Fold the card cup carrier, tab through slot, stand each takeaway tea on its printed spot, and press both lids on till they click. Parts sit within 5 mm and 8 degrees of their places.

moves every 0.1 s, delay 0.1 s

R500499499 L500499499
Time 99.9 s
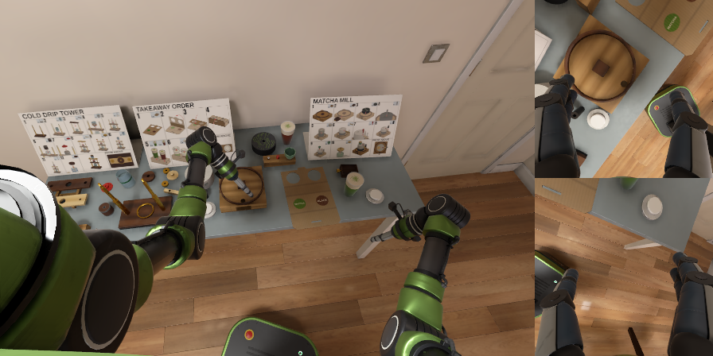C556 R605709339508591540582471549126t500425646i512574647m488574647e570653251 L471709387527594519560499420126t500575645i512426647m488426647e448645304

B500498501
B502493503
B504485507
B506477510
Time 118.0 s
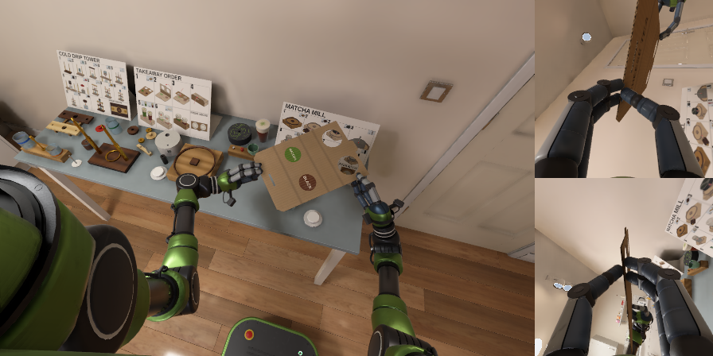C556 R568665360460473588502595530000t500492646i512508647m488508647e563655246 L492667369587452508544585528000t500504643i512492647m488492647e447655277

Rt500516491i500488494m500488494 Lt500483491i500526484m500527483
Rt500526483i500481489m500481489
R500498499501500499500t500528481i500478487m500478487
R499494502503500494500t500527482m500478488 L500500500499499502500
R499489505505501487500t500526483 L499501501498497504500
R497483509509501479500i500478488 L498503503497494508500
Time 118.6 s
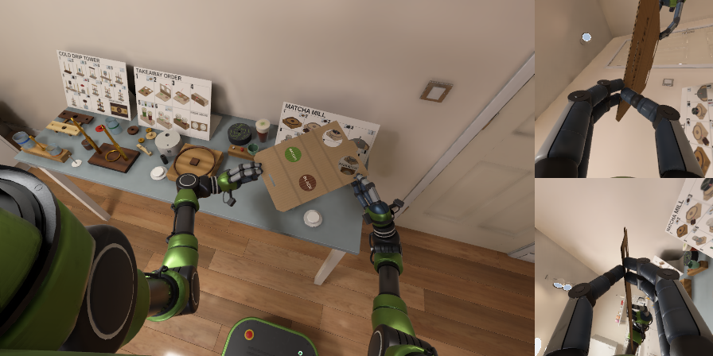C556 R568665360460473587505595531000t500494644i512507646m488507646e563655247 L492667369588453509543586528000t500504643i512493646m488492647e447655277

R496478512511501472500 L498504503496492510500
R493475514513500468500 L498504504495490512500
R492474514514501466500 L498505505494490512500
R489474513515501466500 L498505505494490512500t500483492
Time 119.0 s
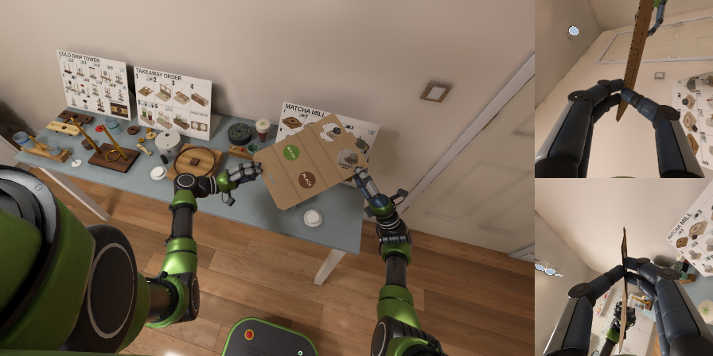C556 R567658364453476585532585542000t500494644i512507646m488507646e566653252 L491669371591463518531591528000t500504643i512493646m488492647e447656271

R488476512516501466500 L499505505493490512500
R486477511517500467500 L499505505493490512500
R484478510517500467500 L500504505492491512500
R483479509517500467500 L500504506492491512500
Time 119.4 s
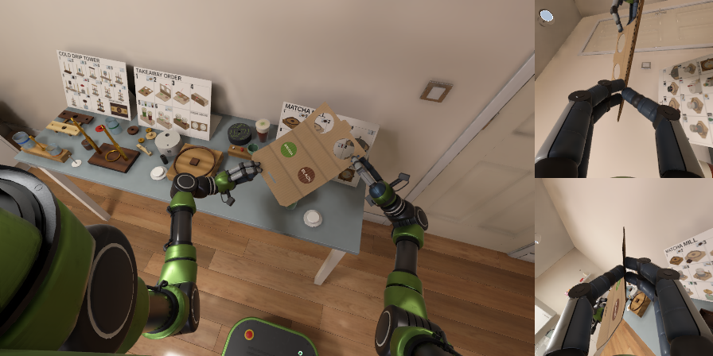C556 R563651368446480582559560554000t500494644i512508646m488506646e569651256 L490672373592477530516596523000t500506644i512494646m488492646e448657267

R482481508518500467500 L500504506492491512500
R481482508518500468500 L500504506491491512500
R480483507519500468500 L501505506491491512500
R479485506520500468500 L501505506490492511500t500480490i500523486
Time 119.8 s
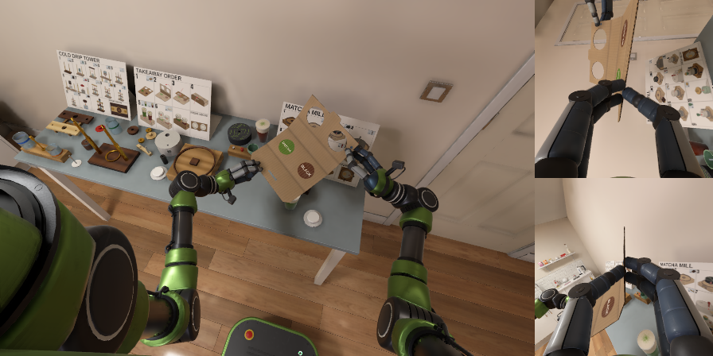C556 R557645371440484579575525562000t500494644i512508646m488506646e569650259 L490674376591492540502599515000t500506644i512494646m488493646e449657264

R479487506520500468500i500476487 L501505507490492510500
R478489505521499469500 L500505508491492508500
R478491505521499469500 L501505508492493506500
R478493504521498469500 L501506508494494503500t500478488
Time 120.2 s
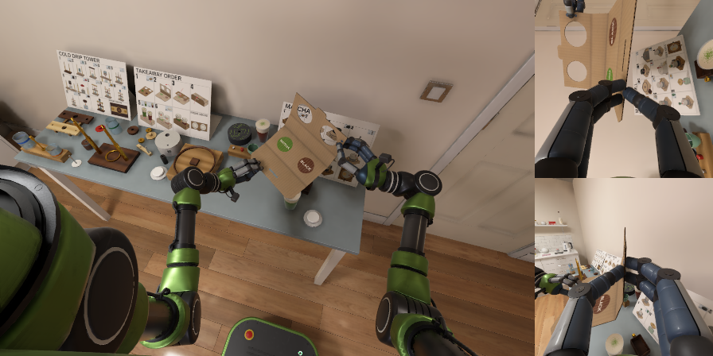C556 R550642373436488576576485563000t500494644i512508646m488505646e568649262 L490676378587506548491599505000t500507645i512495645m488493646e449657264

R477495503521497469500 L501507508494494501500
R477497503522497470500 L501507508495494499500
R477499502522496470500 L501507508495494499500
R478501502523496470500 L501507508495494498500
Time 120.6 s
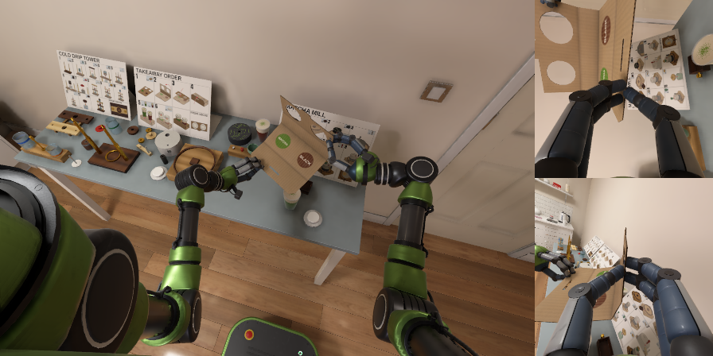C556 R543641375431493572564448556000t500494644i512509646m488505646e566649263 L491678381584510553490599498000t500508645i512495645m488493646e449657265

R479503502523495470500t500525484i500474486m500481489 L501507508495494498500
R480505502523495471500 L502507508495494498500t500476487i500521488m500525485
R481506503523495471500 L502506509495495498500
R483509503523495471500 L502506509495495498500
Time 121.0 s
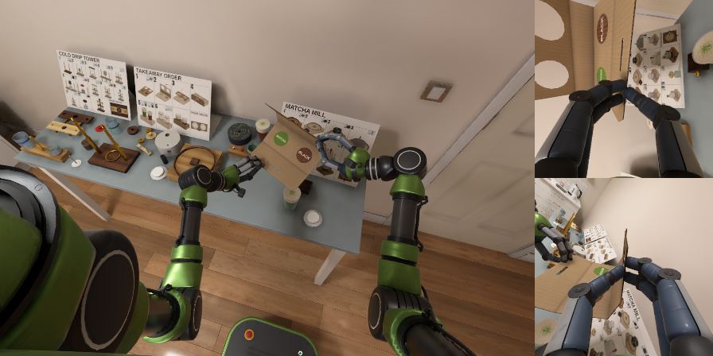C556 R535642376425499567536416540000t500494644i512509646m488505645e564649264 L491681385580510559493599492000t500508645i512495645m488493646e449657267

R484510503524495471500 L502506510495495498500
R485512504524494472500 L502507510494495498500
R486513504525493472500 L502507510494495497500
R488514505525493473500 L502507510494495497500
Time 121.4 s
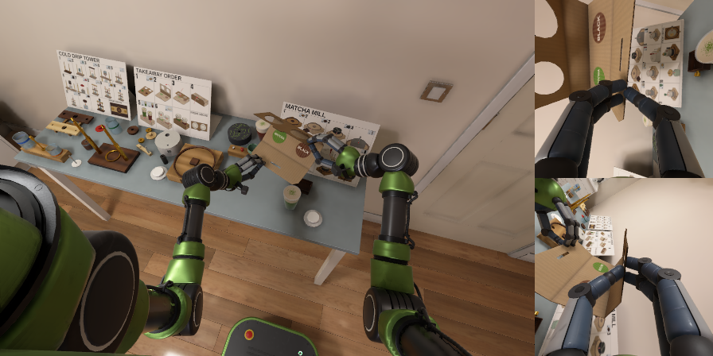C556 R530646377422505563510403520000t500494644i512509646m488505645e561649264 L492683388578511562496599487000t500508646i512495645m488493646e449657270

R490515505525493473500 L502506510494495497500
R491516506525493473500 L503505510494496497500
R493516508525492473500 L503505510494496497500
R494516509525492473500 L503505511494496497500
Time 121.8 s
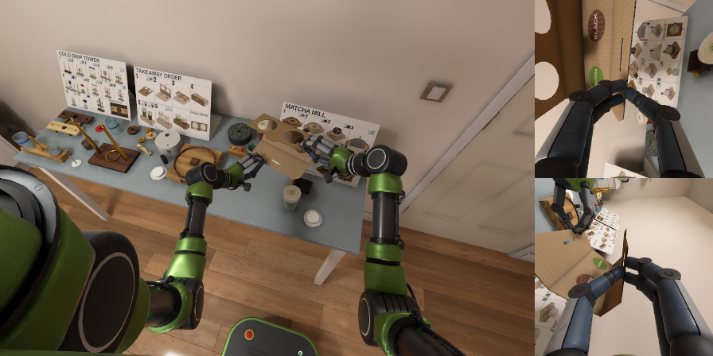C556 R527651380420511559481402493000t500494644i512509646m488505645e559650262 L493685392575512565501598481000t500508646i512495645m488493646e450656273

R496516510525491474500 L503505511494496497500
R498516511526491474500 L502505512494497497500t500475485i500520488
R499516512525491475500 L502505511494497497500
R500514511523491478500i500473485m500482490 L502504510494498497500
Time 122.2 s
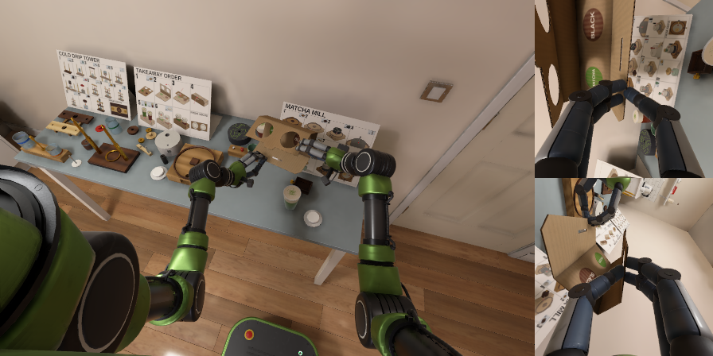C556 R525657384418520554455419461000t500494644i512509646m488505645e557650262 L494687396573513567506597475000t500508645i512495645m488493646e450656277

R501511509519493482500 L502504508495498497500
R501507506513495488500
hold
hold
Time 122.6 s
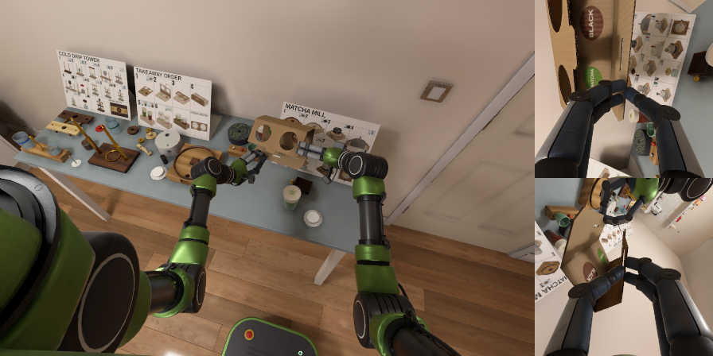C556 R525660386418524552447434447000t500494644i512509646m488505645e557650262 L494688398572514568509595471000t500508645i512495645m488493646e450655279

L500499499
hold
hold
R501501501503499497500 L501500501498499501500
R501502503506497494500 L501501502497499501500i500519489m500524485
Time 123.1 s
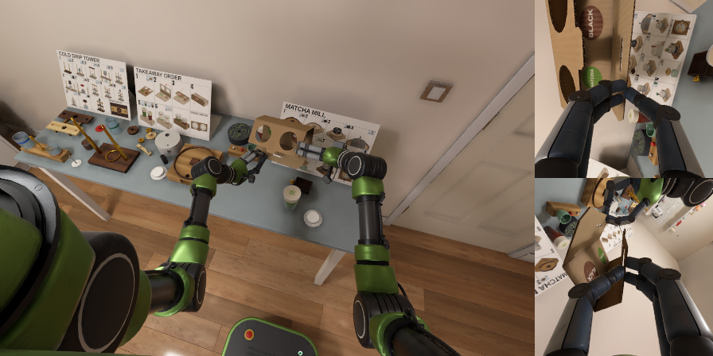C556 R525661387418524552446435445000t500494644i512509646m488505645e557650262 L494688398572514568509595471000t500508645i512495645m488493646e450655280

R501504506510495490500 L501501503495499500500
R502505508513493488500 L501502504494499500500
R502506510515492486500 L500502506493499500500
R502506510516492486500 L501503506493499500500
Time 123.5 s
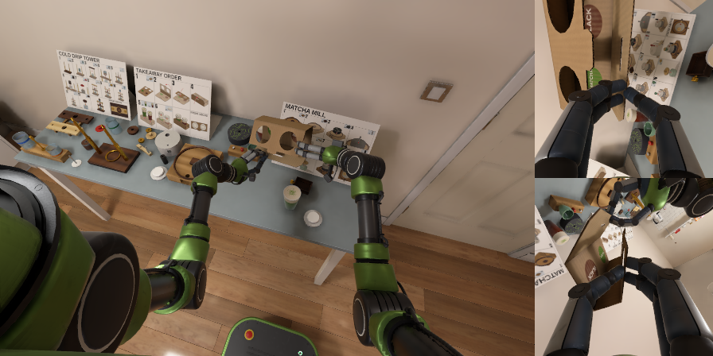C556 R526662389418527550444447437000t500494644i512509646m488505645e557649264 L494689400572517568509594467000t500508645i512495645m488493645e450654282

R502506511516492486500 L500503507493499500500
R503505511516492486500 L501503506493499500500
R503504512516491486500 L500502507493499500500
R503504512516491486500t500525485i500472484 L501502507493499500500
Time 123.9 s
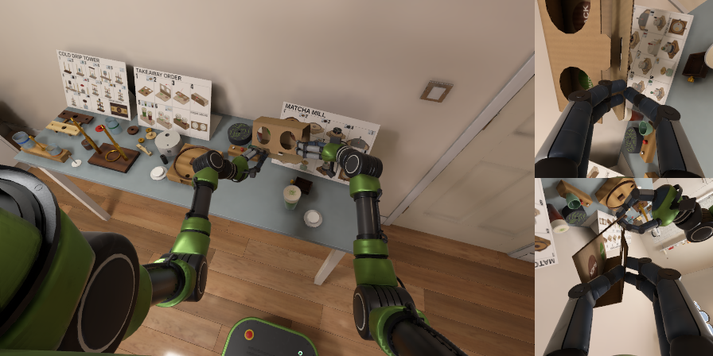C556 R526664393418532547444467424000t500494644i512509646m488505645e557648267 L494690402571521567510591461000t500508645i512495645m488494645e450653286

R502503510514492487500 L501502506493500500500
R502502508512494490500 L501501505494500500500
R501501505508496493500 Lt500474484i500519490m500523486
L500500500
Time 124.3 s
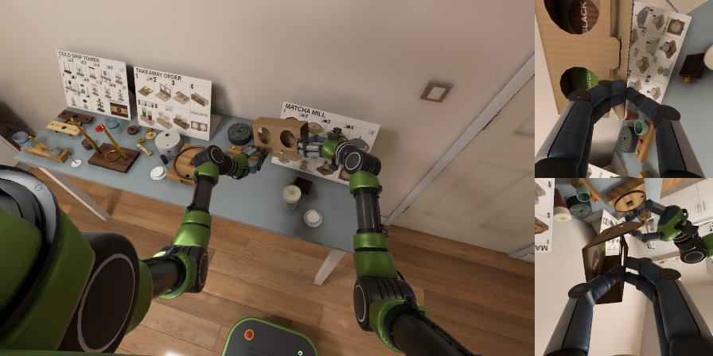C556 R526666396418536545448487416000t500494644i512509646m488505646e558646270 L495691404571525566511588454000t500508645i512495645m488494645e450652289

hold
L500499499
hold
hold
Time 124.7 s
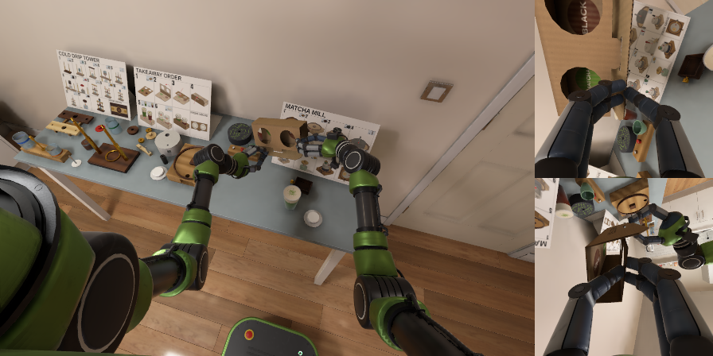C556 R526666397418537545448489415000t500494644i512509646m488505646e558646270 L495691404571526566511588454000t500508645i512495645m488494645e450652290

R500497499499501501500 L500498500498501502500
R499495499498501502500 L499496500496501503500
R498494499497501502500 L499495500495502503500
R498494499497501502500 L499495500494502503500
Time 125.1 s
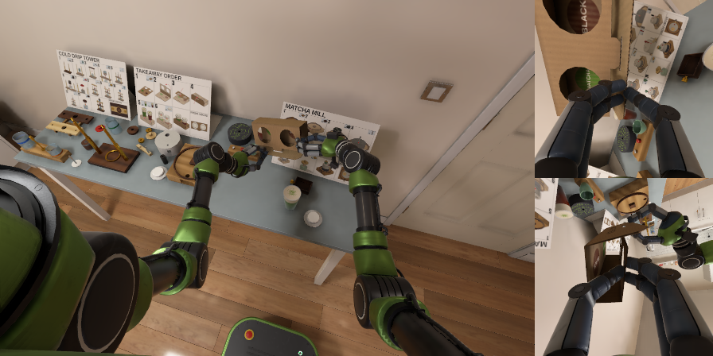C556 R526665397418536545448486416000t500494644i512509646m488505646e558646270 L494690405571529564509587451000t500508645i512494645m488494645e450651291

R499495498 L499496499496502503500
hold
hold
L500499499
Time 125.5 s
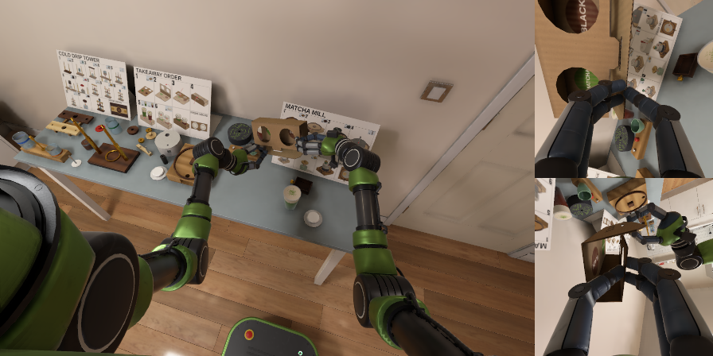C556 R526665397418537545447484417000t500494644i512509646m488505646e557646270 L494690405572532562506586449000t500508645i512494645m488494645e450651292

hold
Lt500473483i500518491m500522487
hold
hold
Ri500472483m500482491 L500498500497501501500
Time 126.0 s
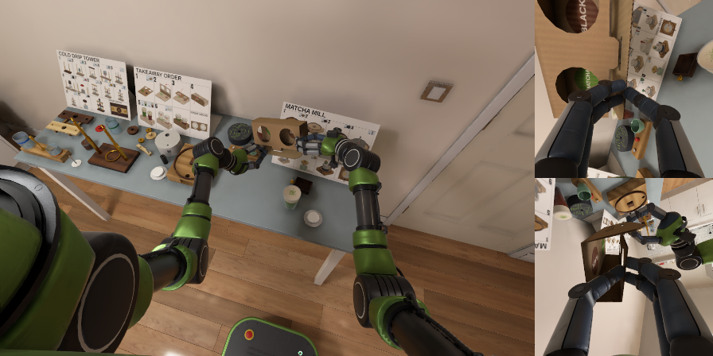C556 R526665397418536545447484417000t500494644i512509646m488505646e557646270 L494690405572532562506586449000t500508645i512494645m488494645e450651293

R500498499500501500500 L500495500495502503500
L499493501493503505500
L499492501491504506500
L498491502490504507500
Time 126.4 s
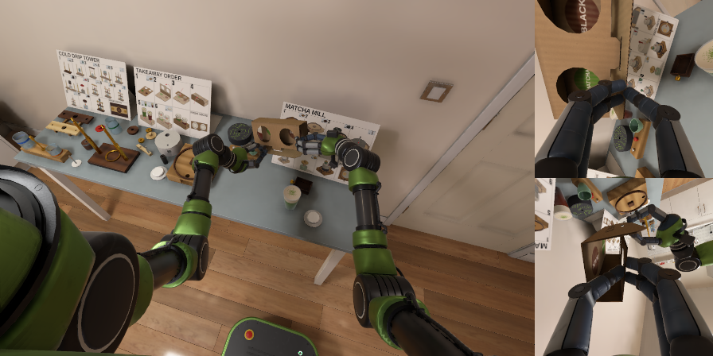C556 R526664397419536545447483417000t500494644i512508646m488505646e557646271 L494689405572537559502583445000t500508645i512494645m488494645e450649296

R500498498 L499491502490504507500
L499490503490505507500
R500498498500500501500 L499490503489505507500
L499490504488506508500
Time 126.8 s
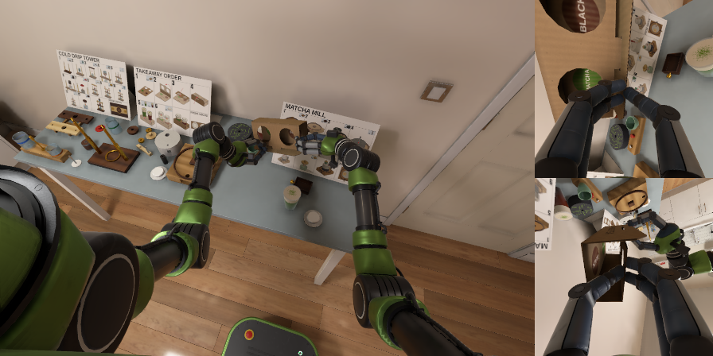C556 R526664397419537545447483417000t500494644i512508646m488505646e557646270 L493686406572548551494577436000t500508645i512494645m488494645e451646303

L499490503488505508500
L500491503489505507500
R500499498500500500500 L500492503491504506500
L500493502493504505500
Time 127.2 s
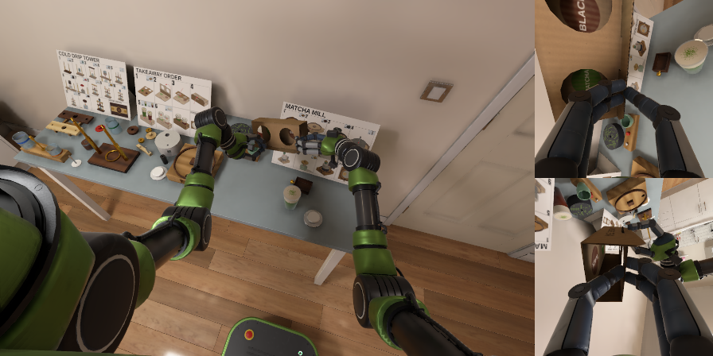C556 R526664397418536545446482417000t500494644i512509646m488505646e557646270 L493684407570559539484567427000t500508645i512494645m488494645e452641311

R500499497500500500500 L500494502494503505500
R500499497500500500500
hold
Rt500524486i500471482
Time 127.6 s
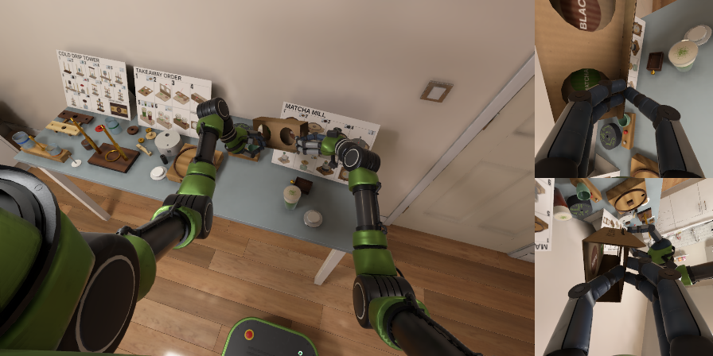C556 R526664397418536545446482418000t500494644i512509646m488504646e557646270 L493683408569563535480563425000t500508645i512494645m488493645e453638315

hold
Lt500473482i500517492m500522488
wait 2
R500499498497502501500 L501500498502498498500
R499499498493506503500 L501500497508495494500
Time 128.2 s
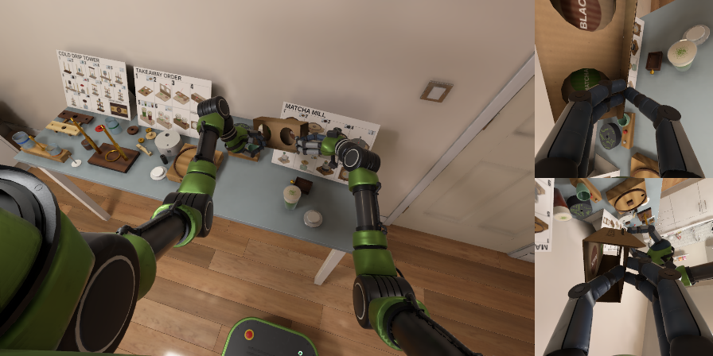C556 R526664396418536545446481418000t500494644i512509646m488504646e557646270 L493683408569563535480563425000t500508645i512495645m488493645e453638315

R499499498489510504500 L500501496513493490500
R499499498486513505500 L500501496517491487500
R499499498488512504500 L500501496518490486500
L501501496519490486500
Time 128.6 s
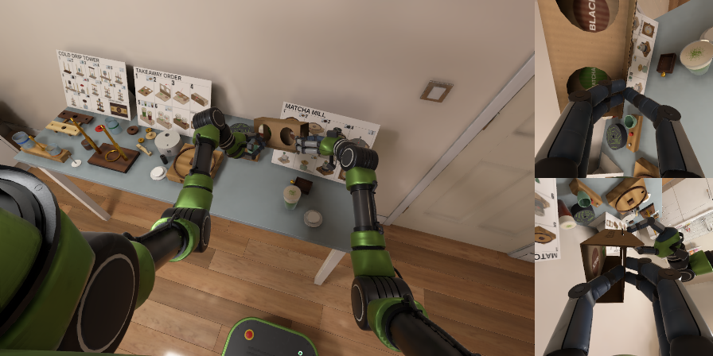C556 R526664396422538550438468428000t500494644i512508646m488505646e556647269 L493683408573548550494576435000t500507644i512494645m488493645e451645305

L501502496519490486500
Ri500473483m500481489 L501502497519490486500
L501502497519490486500
L501501497519490486500
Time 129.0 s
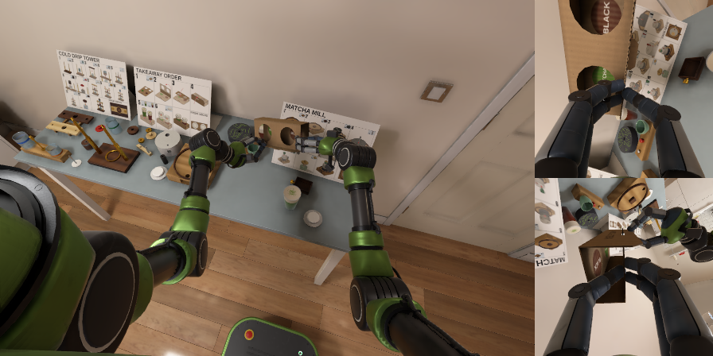C556 R526664397423539551436465431000t500494644i512507645m488506646e556647270 L493684408572525564513587452000t500506643i512493646m488493646e450650293

L500501497516491489500t500476485i500519491
Rt500523487i500475485m500481490 L500500497
Rt500511495i500487494m500490496
Rt500499500i500501500m500499500
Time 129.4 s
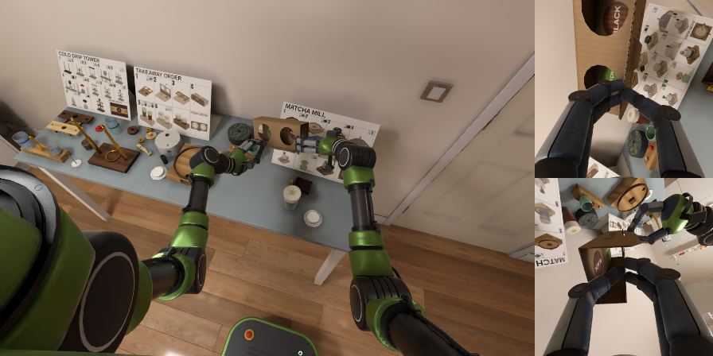C556 R526664397423539551436465431000t500494645i512507645m488506646e556647270 L493684407569509572524590465000t500505643i512493646m488493646e449653287

Rt500498500i500502500m500501500 Li500520490m500523487
Rt500498500i500503500m500503500
Rt500497500i500504500m500504500
Rt500491500i500509501m500510500
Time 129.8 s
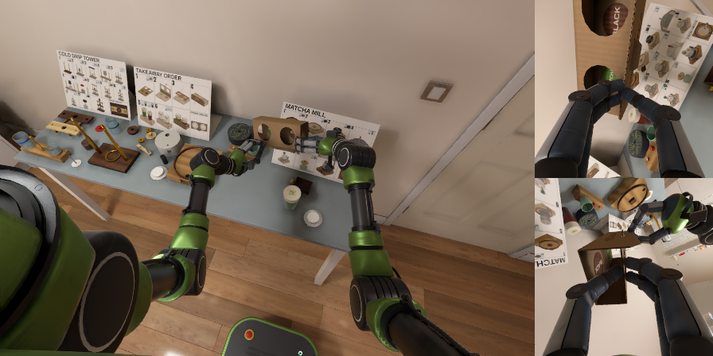C556 R525664397424539551436465431002t500490645i512510646m488509646e556647270 L493684407569509572525591466000t500505643i512493646m488493646e449653287

Rt500489500i500507501
Rt500491500i500506501
Rt500497500
hold
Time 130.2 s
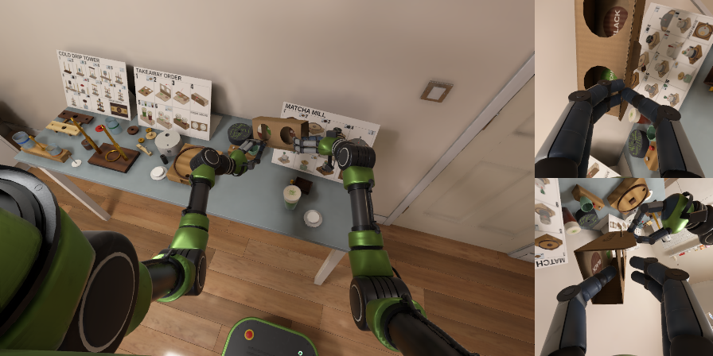C556 R525664397424539551436465431020t500481645i512518647m488518646e556647270 L493684407569509572525591466000t500505643i512493646m488493646e449653287

Lt500477486i500521489
hold
R509493493
R521485485
R533476477 L496501495499500501500
R540472472 L491506490496500503500
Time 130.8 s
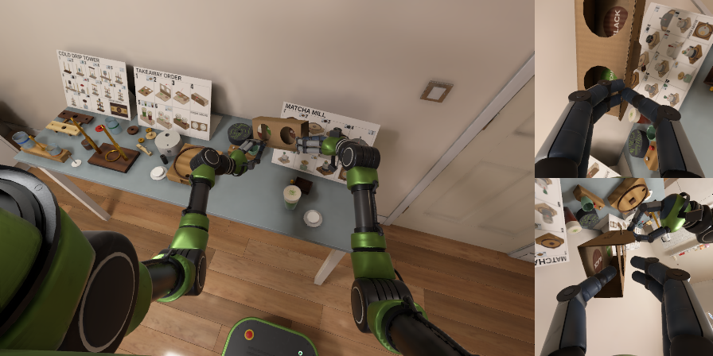C556 R530661394424539551436465432020t500481645i512518647m488518646e557648267 L493684407569509572525591465000t500505643i512493646m488493646e450653286

R534475475 L481513483491499508500
R522484483 L472520476486499513500
L464525472482498517500
L461528469479498519500
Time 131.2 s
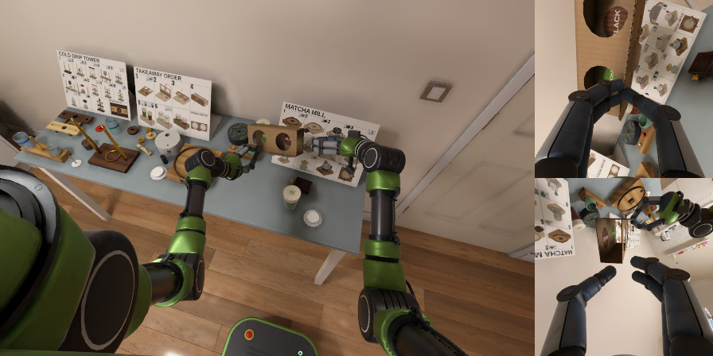C556 R539655388424539551436465431020t500481645i512518647m488518646e559649264 L483691400565529570513587452000t500505643i512493646m488493646e448654284

L460530469478498519500
L460531469478498520500
L463532471478498520500
R501499498 L466534473477498520500t500477487i500522488m500524487
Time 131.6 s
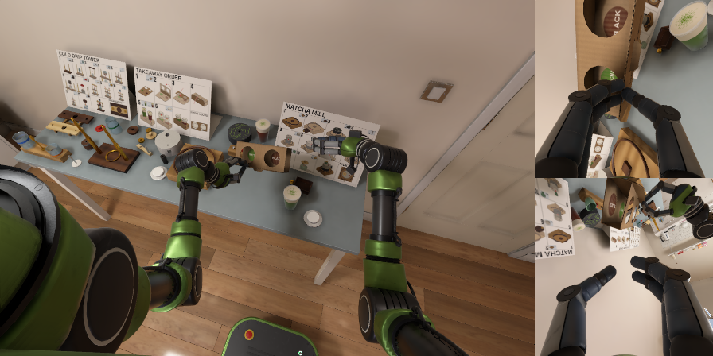C556 R539655388424539551436465431020t500481645i512518647m488518646e560649264 L473700392556554563499576435000t500505643i512493646m488493646e448654282

L470537476477498520500
L475542479477498520500
L481547485478498520500
L488551491478498520500
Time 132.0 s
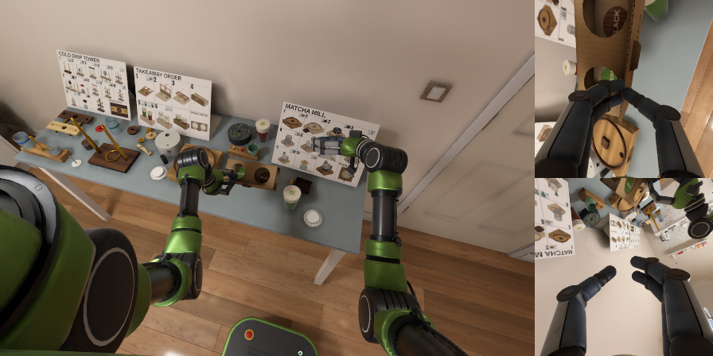C556 R539655388424539551436465431020t500481645i512518647m488518646e560649264 L464714385541578547486557419000t500506643i512493646m488493646e448653287

L495555495479499520500
L499557498479499519500
L501546498483499515500
L501528498
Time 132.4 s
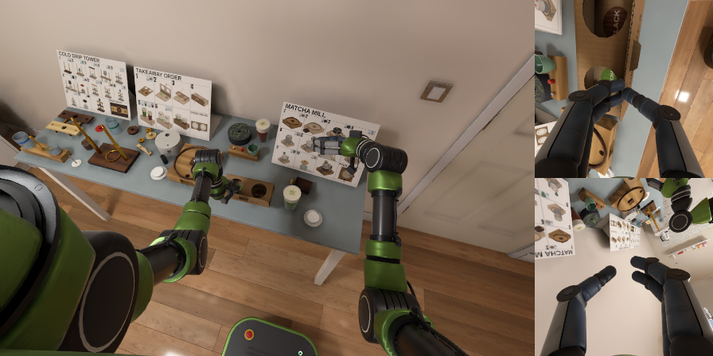C556 R539655388424539551436465431020t500481645i512518647m488518646e560649264 L462732384523593529478534408000t500506643i512493646m488493646e450647302

hold
L500503498499500502500
hold
hold
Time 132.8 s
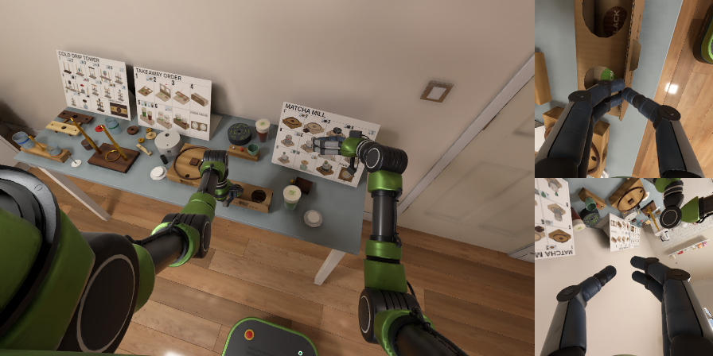C556 R539655388424539551436465431020t500481645i512518647m488518646e560649264 L462735383519595525477529407000t500506643i512493646m488493646e451645305

hold
L501502499t500482491i500518490m500519489
L501506499t500486493i500516492m500517491
L500509498t500488495i500514493m500515493
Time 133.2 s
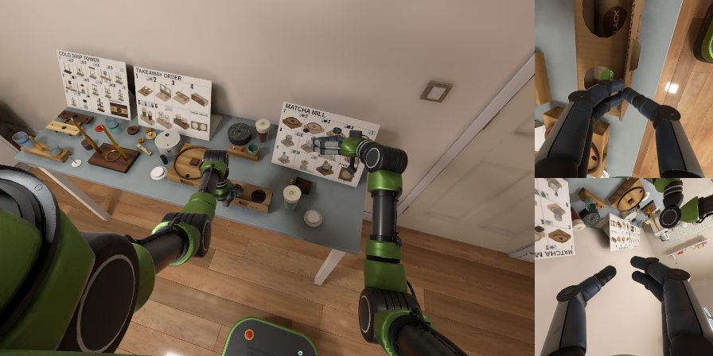C556 R539655388424539551436465431020t500481645i512518647m488518646e560649264 L462736383519595525477529407000t500506644i512493646m488493646e451644306

L500509499t500490496i500512494m500513494
L500510498t500491497i500511495m500512495
L500509498t500492497i500510495m500511495
L500507499
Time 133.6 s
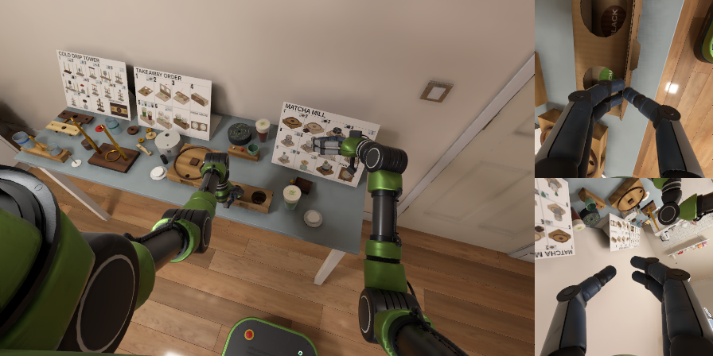C556 R539655388424539551436465431020t500481645i512518647m488518646e560649264 L462739383519595525477529407000t500507644i512493646m488493646e452643308

L500503499t500492497i500509496m500510495
Lt500493497
Lt500495498i500507497m500507496
Lt500498499i500502499m500503499
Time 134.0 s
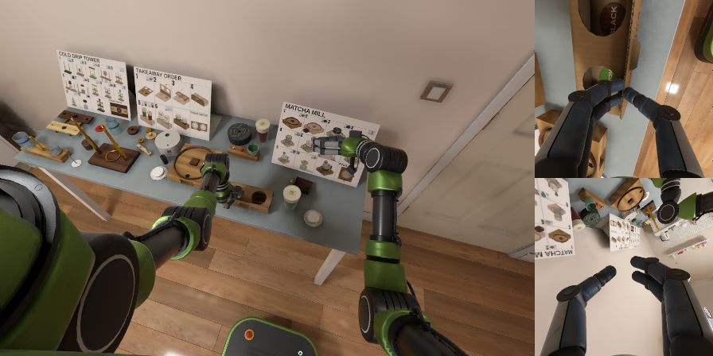C556 R539655388424539551436465431020t500481645i512518647m488518646e560649264 L462740384519595525477529407000t500507644i512493646m488493646e451642309

Lt500501500i500499500m500499500
Lt500502500i500498500m500498500
L500501498t500504500i500497500m500497500
Lt500504500i500496500m500496500
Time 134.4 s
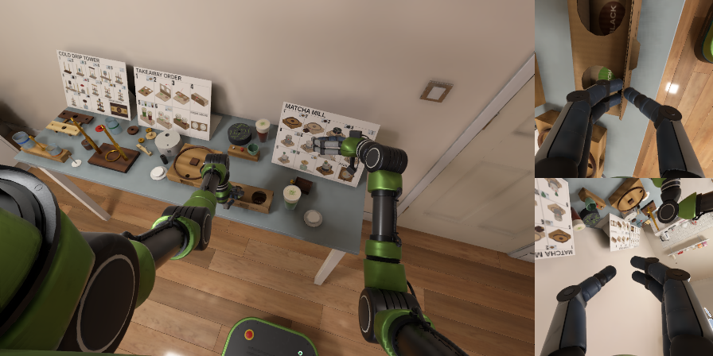C556 R539655388424539551436465431020t500481645i512518647m488518646e560649264 L462741383519595525477529407003t500510644i512490647m488490646e452642309

Lt500510501i500492500m500492500
Lt500508501
hold
Lm500497500
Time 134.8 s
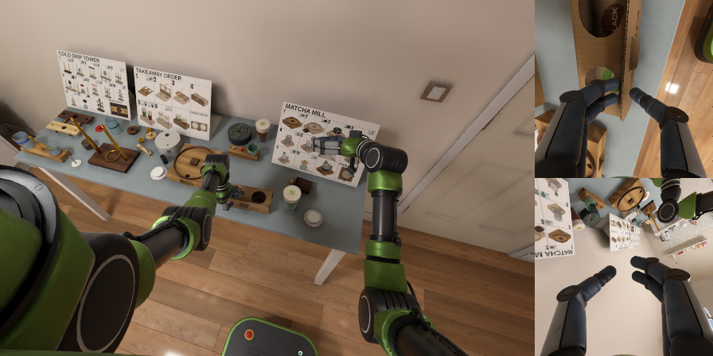C556 R539655388424539551436465431020t500481645i512518647m488518646e560649264 L462741383519595525477529407018t500518645i512483647m488483646e452642309

Lt500501500
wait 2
L498488496
L497478493501499499500t500505500i500495500m500496500
L503473486509494497500t500513500i500487500m500487500
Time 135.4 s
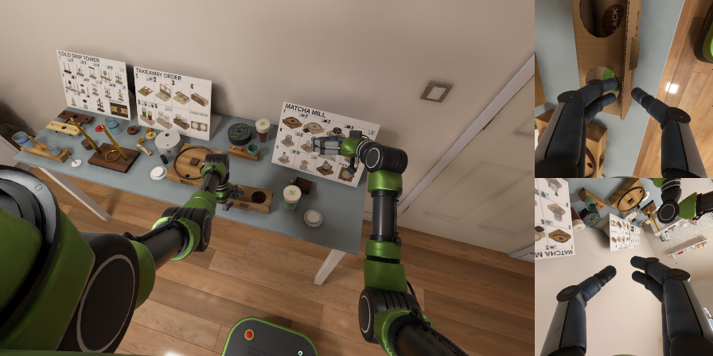C556 R539655388424539551436465431020t500481645i512518647m488518646e560649263 L461738383519595525477529407021t500520645i512482647m488481646e451644306

L513475480518489493500t500520500i500479500m500479500
L525476471524482488500t500525500i500474500m500474500
L535475466525477483500t500525500i500474500m500474500
L542473462522473478500
